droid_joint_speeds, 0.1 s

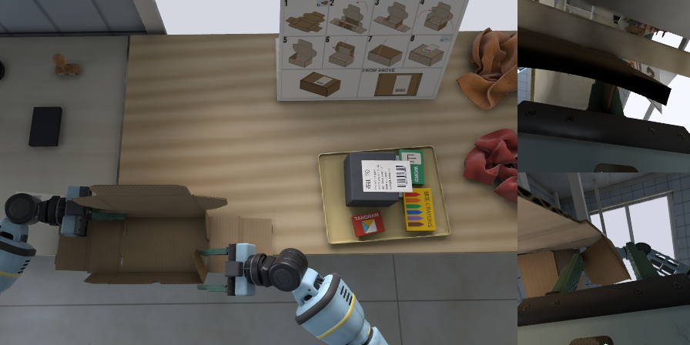R joints 62 46 -45 111 104 -53 123, 454 -85 33, 2 91 -42, -100 2 -1, 66. L joints 75 32 -43 70 126 -70 99, 586 118 42, -1 -98 -21, 100 0 -5, 2. Torso joints 342. Base. Camera 411 -212 1023, 27 0 -96, -1 -100 0

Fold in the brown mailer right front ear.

[-0.27, -0.18, 0.21, -0.18, 0.44, 0.04, -0.57, 0.76, 0.00, 0.00, 0.00, -0.01, 0.00, 0.00, 0.00, 1.00, 0.000, 0.000, 0.000, 0.00]
